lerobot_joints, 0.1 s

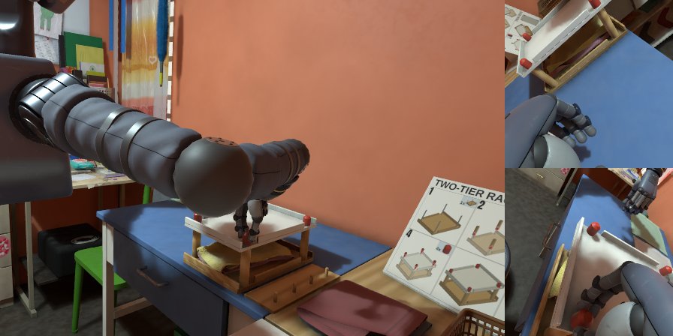R joints 40 79 -45 108 112 -68 -58, 421 -324 137, -3 1 -100, 22 98 0, 15, tips 15 30 124, 24 60 125, 7 60 125, -10 43 56, -22 41 51. L joints 71 42 -78 82 107 -65 -58, 555 144 97, 0 0 -100, -1 100 0, 36, tips 15 -22 124, 21 -72 125, 4 -72 125, -12 -73 122, -27 -74 109. Torso joints 672. Base. Camera -139 -875 432, 70 69 -18, 71 -70 7
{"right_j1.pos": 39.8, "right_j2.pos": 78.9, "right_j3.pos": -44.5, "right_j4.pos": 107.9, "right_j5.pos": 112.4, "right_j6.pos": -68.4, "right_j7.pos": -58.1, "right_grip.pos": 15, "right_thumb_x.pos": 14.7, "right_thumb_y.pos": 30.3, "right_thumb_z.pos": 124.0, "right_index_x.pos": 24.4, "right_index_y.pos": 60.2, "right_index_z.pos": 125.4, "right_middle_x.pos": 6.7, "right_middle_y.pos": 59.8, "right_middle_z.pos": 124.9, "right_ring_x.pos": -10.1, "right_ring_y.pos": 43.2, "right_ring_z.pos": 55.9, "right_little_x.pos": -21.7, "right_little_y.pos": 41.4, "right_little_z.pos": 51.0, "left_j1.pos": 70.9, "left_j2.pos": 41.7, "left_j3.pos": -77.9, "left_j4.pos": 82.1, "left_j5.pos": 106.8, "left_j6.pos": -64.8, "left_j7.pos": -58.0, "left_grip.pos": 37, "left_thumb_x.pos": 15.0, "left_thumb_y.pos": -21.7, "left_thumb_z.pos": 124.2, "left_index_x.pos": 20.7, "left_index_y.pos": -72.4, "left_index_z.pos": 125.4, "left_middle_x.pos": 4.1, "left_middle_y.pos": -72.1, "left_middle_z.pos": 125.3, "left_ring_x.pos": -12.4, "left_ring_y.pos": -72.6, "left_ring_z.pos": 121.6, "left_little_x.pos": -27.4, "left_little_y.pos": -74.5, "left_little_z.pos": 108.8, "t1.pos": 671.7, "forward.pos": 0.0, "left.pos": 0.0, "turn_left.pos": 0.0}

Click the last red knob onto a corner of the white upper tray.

{"right_j1.pos": 39.5, "right_j2.pos": 78.6, "right_j3.pos": -44.8, "right_j4.pos": 107.6, "right_j5.pos": 112.2, "right_j6.pos": -68.0, "right_j7.pos": -58.5, "right_grip.pos": 0, "right_thumb_x.pos": 15.9, "right_thumb_y.pos": 40.2, "right_thumb_z.pos": 121.4, "right_index_x.pos": 23.6, "right_index_y.pos": 56.1, "right_index_z.pos": 124.2, "right_middle_x.pos": 6.3, "right_middle_y.pos": 55.4, "right_middle_z.pos": 123.4, "right_ring_x.pos": -10.4, "right_ring_y.pos": 42.7, "right_ring_z.pos": 56.0, "right_little_x.pos": -21.0, "right_little_y.pos": 40.5, "right_little_z.pos": 51.9, "left_j1.pos": 71.0, "left_j2.pos": 41.6, "left_j3.pos": -77.9, "left_j4.pos": 82.1, "left_j5.pos": 106.8, "left_j6.pos": -64.9, "left_j7.pos": -57.9, "left_grip.pos": 37, "left_thumb_x.pos": 15.3, "left_thumb_y.pos": -21.9, "left_thumb_z.pos": 124.2, "left_index_x.pos": 20.7, "left_index_y.pos": -72.0, "left_index_z.pos": 125.4, "left_middle_x.pos": 4.2, "left_middle_y.pos": -71.5, "left_middle_z.pos": 125.2, "left_ring_x.pos": -12.4, "left_ring_y.pos": -72.6, "left_ring_z.pos": 121.6, "left_little_x.pos": -27.3, "left_little_y.pos": -73.8, "left_little_z.pos": 108.8, "t1.pos": 671.6, "forward.pos": 0.3, "left.pos": 0.0, "turn_left.pos": 0.0}
